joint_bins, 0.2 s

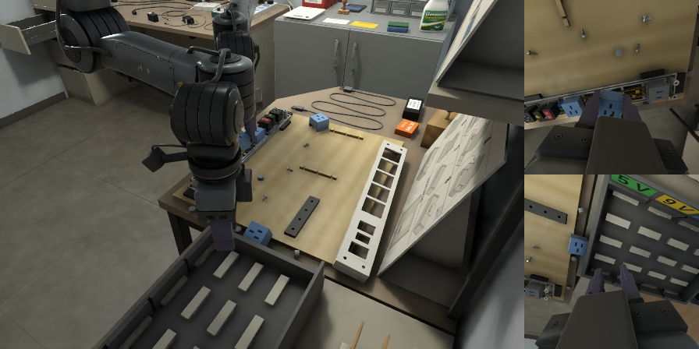R joints -5 3 4 97 67 -94 -101, 350 -360 124, 0 0 -100, 50 -87 0, 31. L joints -3 4 -67 91 18 -86 27, 189 -77 84, 0 0 -100, -39 -92 0, 39. Torso joints 647. Base. Camera 594 -638 531, -41 66 -63, 86 51 -3

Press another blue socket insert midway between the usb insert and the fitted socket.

128 128 128 128 128 128 128 84 127 127 120 125 152 129 157 80 128 128 128 128
